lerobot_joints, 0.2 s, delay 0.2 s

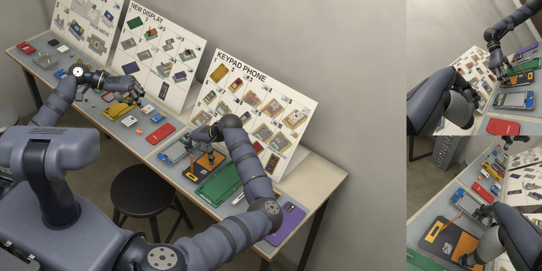R joints 73 24 -72 75 93 -64 -35, 598 -22 51, 0 1 -100, 20 98 1, 84, tips 15 -3 124, 24 96 125, 6 96 125, -10 40 66, -21 39 60. L joints 45 39 -16 83 105 -74 -53, 602 215 166, 21 -53 -82, -30 76 -58, 0, tips 21 -44 81, 18 -48 125, 6 -44 74, -10 -40 66, -22 -39 60. Torso joints 653. Base. Camera -264 -514 1177, 60 34 -72, 49 -87 0
{"right_j1.pos": 73.0, "right_j2.pos": 24.0, "right_j3.pos": -71.7, "right_j4.pos": 74.6, "right_j5.pos": 92.6, "right_j6.pos": -64.5, "right_j7.pos": -35.2, "right_grip.pos": 87, "right_thumb_x.pos": 15.1, "right_thumb_y.pos": -3.0, "right_thumb_z.pos": 124.3, "right_index_x.pos": 23.9, "right_index_y.pos": 95.9, "right_index_z.pos": 125.3, "right_middle_x.pos": 6.3, "right_middle_y.pos": 96.0, "right_middle_z.pos": 125.0, "right_ring_x.pos": -10.0, "right_ring_y.pos": 40.4, "right_ring_z.pos": 66.0, "right_little_x.pos": -21.5, "right_little_y.pos": 39.4, "right_little_z.pos": 59.6, "left_j1.pos": 44.6, "left_j2.pos": 39.5, "left_j3.pos": -16.0, "left_j4.pos": 82.5, "left_j5.pos": 104.6, "left_j6.pos": -74.2, "left_j7.pos": -52.6, "left_grip.pos": 0, "left_thumb_x.pos": 21.5, "left_thumb_y.pos": -43.9, "left_thumb_z.pos": 80.6, "left_index_x.pos": 17.6, "left_index_y.pos": -47.9, "left_index_z.pos": 124.6, "left_middle_x.pos": 5.9, "left_middle_y.pos": -43.5, "left_middle_z.pos": 74.2, "left_ring_x.pos": -9.9, "left_ring_y.pos": -40.0, "left_ring_z.pos": 65.9, "left_little_x.pos": -22.5, "left_little_y.pos": -38.9, "left_little_z.pos": 59.8, "t1.pos": 653.3, "forward.pos": 0.0, "left.pos": 0.0, "turn_left.pos": 0.0}

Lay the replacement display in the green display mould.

{"right_j1.pos": 70.9, "right_j2.pos": 25.9, "right_j3.pos": -71.7, "right_j4.pos": 75.7, "right_j5.pos": 92.2, "right_j6.pos": -63.5, "right_j7.pos": -36.6, "right_grip.pos": 88, "right_thumb_x.pos": 15.2, "right_thumb_y.pos": -2.5, "right_thumb_z.pos": 124.3, "right_index_x.pos": 23.8, "right_index_y.pos": 95.2, "right_index_z.pos": 125.2, "right_middle_x.pos": 6.3, "right_middle_y.pos": 95.8, "right_middle_z.pos": 125.0, "right_ring_x.pos": -10.0, "right_ring_y.pos": 40.4, "right_ring_z.pos": 66.1, "right_little_x.pos": -21.2, "right_little_y.pos": 39.4, "right_little_z.pos": 59.0, "left_j1.pos": 44.6, "left_j2.pos": 39.5, "left_j3.pos": -16.0, "left_j4.pos": 82.5, "left_j5.pos": 104.6, "left_j6.pos": -74.2, "left_j7.pos": -52.6, "left_grip.pos": 0, "left_thumb_x.pos": 21.4, "left_thumb_y.pos": -44.1, "left_thumb_z.pos": 80.6, "left_index_x.pos": 17.5, "left_index_y.pos": -48.2, "left_index_z.pos": 124.9, "left_middle_x.pos": 5.9, "left_middle_y.pos": -43.5, "left_middle_z.pos": 74.1, "left_ring_x.pos": -9.9, "left_ring_y.pos": -40.0, "left_ring_z.pos": 65.8, "left_little_x.pos": -22.5, "left_little_y.pos": -38.9, "left_little_z.pos": 59.8, "t1.pos": 653.3, "forward.pos": 0.0, "left.pos": 0.0, "turn_left.pos": 0.0}
